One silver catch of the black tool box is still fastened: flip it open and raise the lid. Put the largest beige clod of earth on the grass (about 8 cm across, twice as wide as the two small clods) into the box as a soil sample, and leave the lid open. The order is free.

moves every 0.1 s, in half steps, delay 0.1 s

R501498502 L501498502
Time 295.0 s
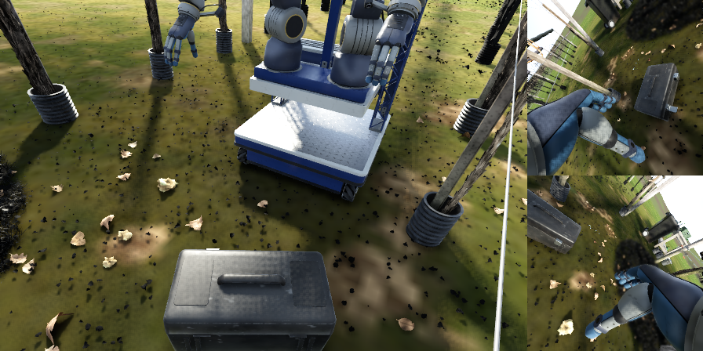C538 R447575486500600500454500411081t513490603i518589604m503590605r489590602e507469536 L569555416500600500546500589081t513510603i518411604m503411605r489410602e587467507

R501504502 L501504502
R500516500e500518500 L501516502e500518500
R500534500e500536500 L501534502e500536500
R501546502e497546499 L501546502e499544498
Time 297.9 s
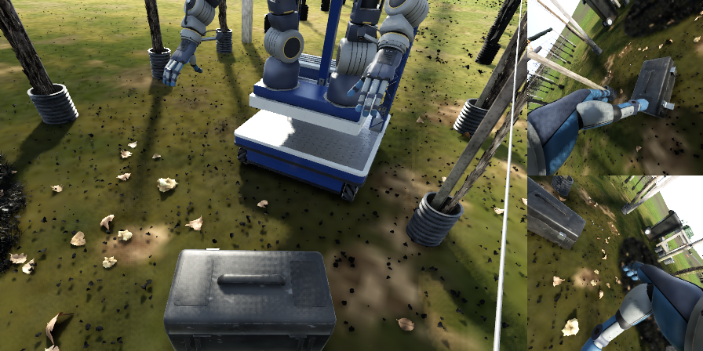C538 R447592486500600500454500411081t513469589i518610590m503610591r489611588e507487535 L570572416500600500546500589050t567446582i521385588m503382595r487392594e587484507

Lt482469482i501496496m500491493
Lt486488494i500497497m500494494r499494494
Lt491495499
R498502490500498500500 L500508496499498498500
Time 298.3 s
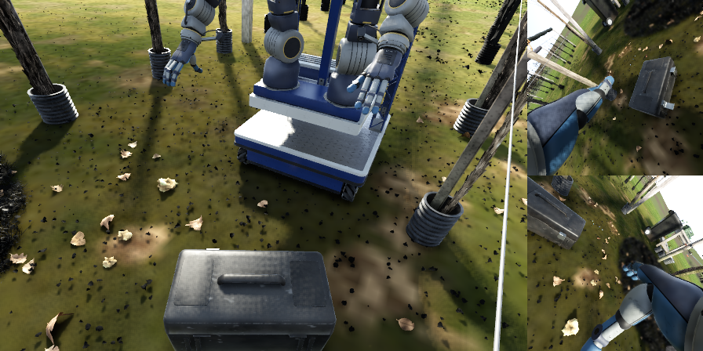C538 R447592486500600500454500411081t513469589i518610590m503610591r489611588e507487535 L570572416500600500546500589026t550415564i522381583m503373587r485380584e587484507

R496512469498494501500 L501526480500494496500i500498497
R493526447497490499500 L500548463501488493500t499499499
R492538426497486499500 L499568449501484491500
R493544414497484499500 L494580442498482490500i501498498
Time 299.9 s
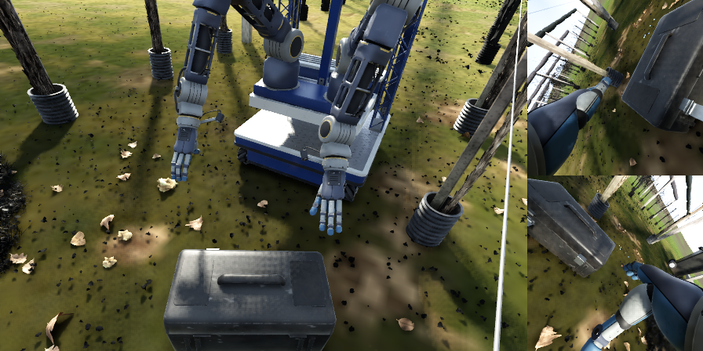C538 R460639425502600498490498401081t513469589i518610590m503610591r489611588e481523487 L550643387509598482522515596025t546413563i522380582m503371586r485378582e579526439

R551574451501490502500 L452590520489504515500i500498497
R554576457501490502500 L453588523492504516500i500498498
R557578460501490502500 L457586522493506516500e498606462
R554578463501490502500 L469576508494504511500e503594471
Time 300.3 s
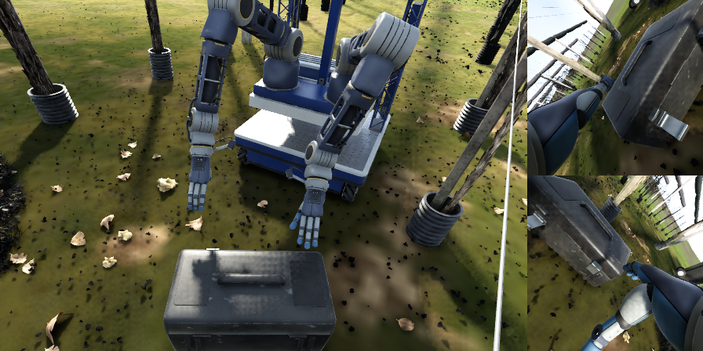C538 R471657415501600499497499400081t513469589i518610590m503610591r489611588e486538474 L540663391497597476523524594025t546413563i522379581m503371586r485378582e577548429

R549576465501492502500 L484558493497502508500i500499498e501570482
R535568469501494502500 L495536487e501542491
R521552472 L500516494i500501500
R507532480 L502502499i500501501
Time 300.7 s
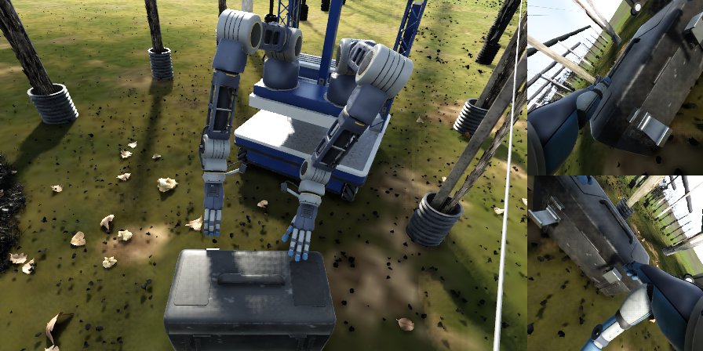C538 R479671408500600500502500400081t513469589i518610590m503610591r489611588e491552466 L537672390494597475523526594025t546413563i522379580m503371586r485378582e578558426

R503514490
hold
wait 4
R498496501 L498496501
hold
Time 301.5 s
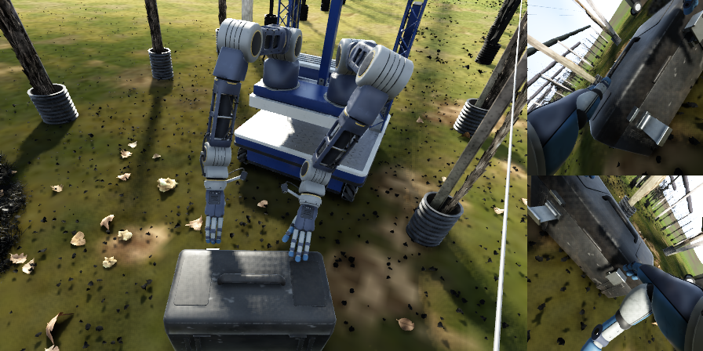C538 R479673406500600500502500400081t513469589i518610590m503610591r489611588e491554465 L538672390494597475523526594025t546413563i522379581m503371586r485378582e578558426

hold
L500498500
hold
L500500500
R501510491 L499514498
R501526480 L500532496
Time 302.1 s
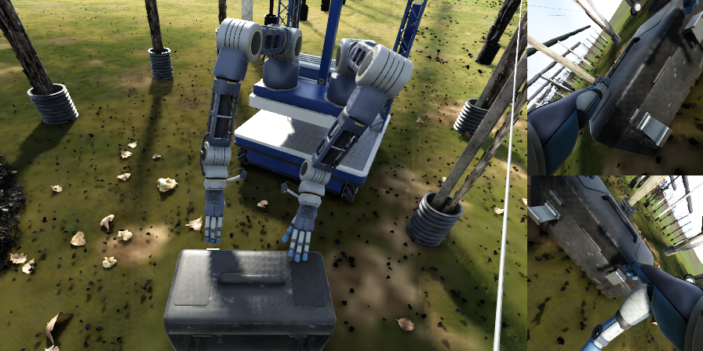C538 R479674406500600500502500400081t513469589i518610590m503610591r489611588e491555465 L537673390494597475523526594025t546413563i522379581m503371586r485378582e577559426

R500534483 L498538496
R499534492 L498536501
R499530498 L500532504r500499499
R500530506 L501534508m501502503
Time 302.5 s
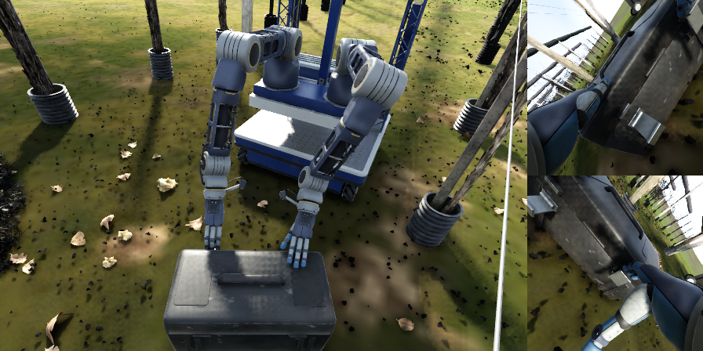C538 R479680403500600498502498400081t513469589i518611589m503613588r489611588e490562464 L537680389493596472523528593028t546413563i522376577m503367580r485375578e576566425

R502530514 L500530506i501502503m502503504
R502532521i500498502m500496504 Lr501504505
R503532523i500496503m500494505 L502518506i501505507m502507509r501506508
R504530526i500494505m499492507r500497503 Li501506509m502508511
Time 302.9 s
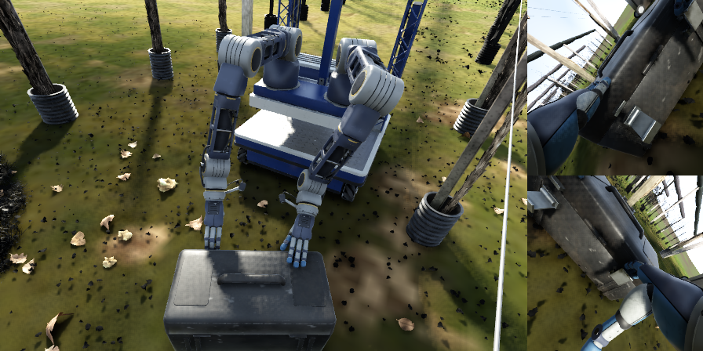C538 R479682404499600493502493400081t513469589i518615585m504617586r490614585e492564463 L537681389493595469522531592031t546413563i522373573m503364576r485372573e576569425

R504530531i499492507m499489508 Li501507510m502509512r501508510
R503530533i499491508m499486509r500494505 Li501509511m502510513r501509511
R502532538i499488510m499483511r500492506 Li501511513m502510513r501510512
R504534537i499487510m499482511r500492506 Li501511513m502511514r501512513
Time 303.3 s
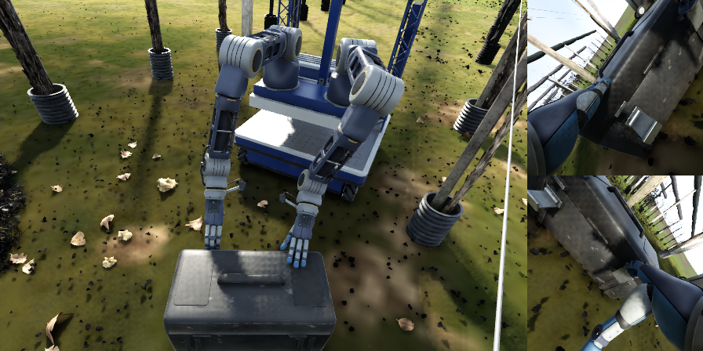C538 R478683407499600492503492400081t513469589i518615586m504618585r490614585e492564463 L537681389492595469522532592030t546413563i522375575m503366578r485374576e576569425

R505540535i499487509m499481511r499492506 Li501510512m503511514r501512513
R505544533i499487509m499481511 L501518508i501510512m503512514r501512513
R502544536i499488508m499481510r500498501e496520500 L501500508i501511512m503514515r501512513
R495520530i499499501m499493503r500503498e496504502 L500478511i501512513r501512513
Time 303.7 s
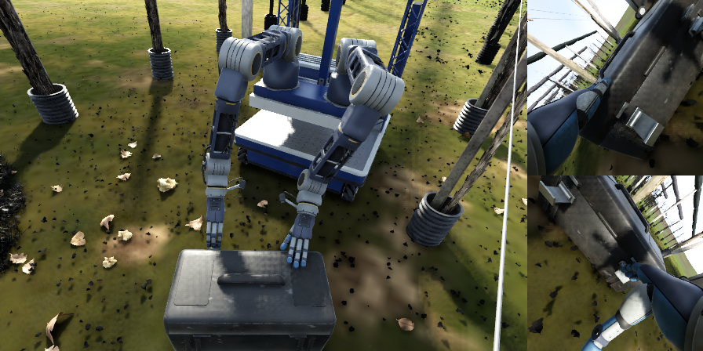C538 R479690413500600496502496400081t513469589i518602595m503600597r489607591e492568463 L537680389492595469522532592027t546413563i523378580m503369583r485377580e576568425

R477484539509504501500i500506496m500508496r500504497e486476508 L496462521514502497500i501511511m502513513
R463468552506506500500i500508495m500512495e477462513 L491456536507502497500i500509507m502511510r501507507
R458468560502516499500m500509495 L480468558500500500500i500502501r500501501
R461486568502528499500i500503498m500504497 L470490579496500502500i499494495m499495496r500494494e473508502
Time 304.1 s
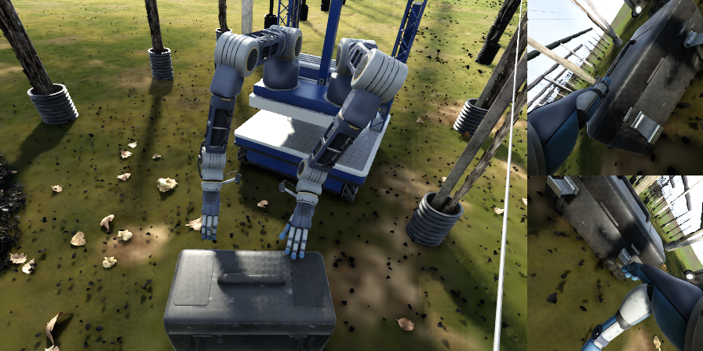C538 R472685424500600499496499400081t513469589i518609591m503609592r489610588e488562465 L535672396493596472523529593014t546413563i523389590m506382596r486387590e574559427

R463498569500536500500 L462510587493500503500i499492493m498492493r499493493e461536501
R467500567500538500500 L458522582490500502500i499493493m498493493r499494494e450558503
R468502565501538502500 L451546561490500502500i500496496m499495494
R465502562501536502500 L448566536490500502500m499496496
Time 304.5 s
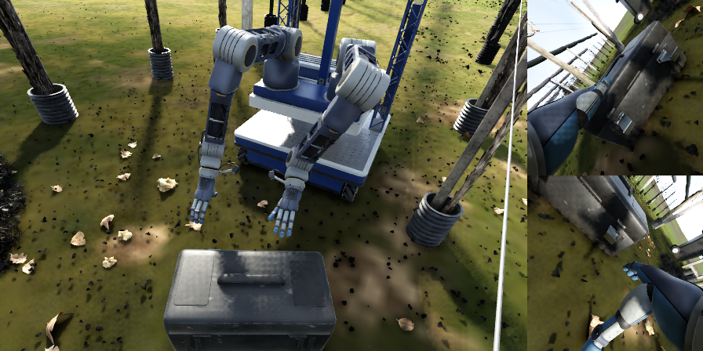C538 R464685438500600500469500405081t513469589i518610590m503610591r489611588e488560466 L526677413492594466522535591023t546413563i522380582m504374588r485379583e564571427

R465504562500536500500 L445578518492500501500
R465504562500538500500 L447580507493500503500m500499499
R464504560500538500500 L448572489493500503500
R462504556500538500500 L451558475e474564521
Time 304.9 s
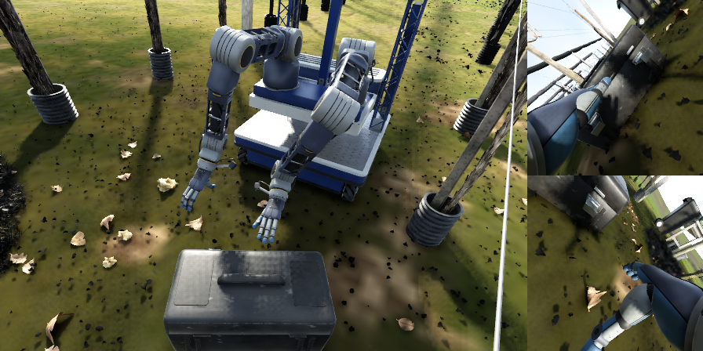C538 R458686450500600500447500415081t513469589i518610590m503610591r489611588e486561467 L515692415490591461521540589025t546413563i522379582m503371586r485379582e555586431

R462502554500538500500 L462536466496500502500e486540514
R462502554500536500500 L473516466e494516507
R459504553500536500500 L487504477
R459504553500538500500
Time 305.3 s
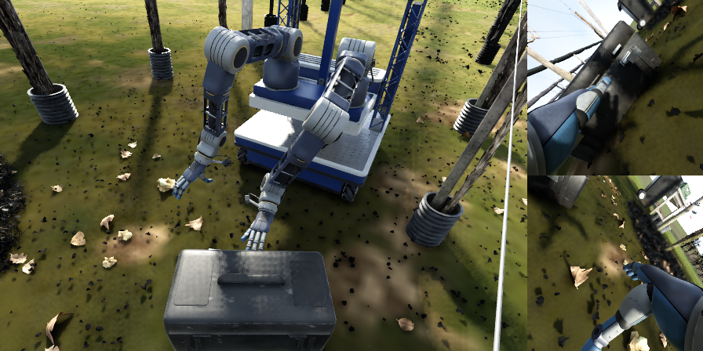C538 R448687463500600499423500436081t513469589i518610590m503610591r489611588e480562469 L508699408490591459521542588025t546413563i522379582m504371586r485379582e551595434

R456502552500538500500
R454502551501536502500 L500498500
R454502551501536502500
R453502549500538500500 L500498500
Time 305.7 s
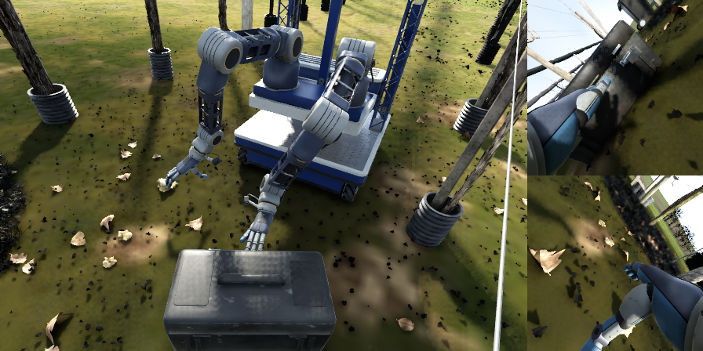C538 R439688475500600500408500460081t513469589i518610590m503610591r489611588e475564472 L508699408490591459521543588025t546413563i522379582m504371586r485379582e551595434

R450502548500538500500
R449502549500538500500
R447504550500536500500
R444504549500536500500
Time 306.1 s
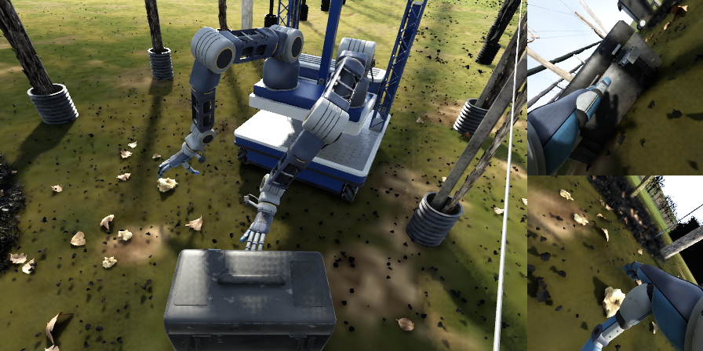C538 R428689485500600500401500487081t513469589i518610590m503610591r489611588e470565477 L508699408490591459521542588025t546413563i522379582m504371586r485379582e551595434

R446502548502536499500
R449500544500534500500
R457500537500528500500
R467500526500520500500
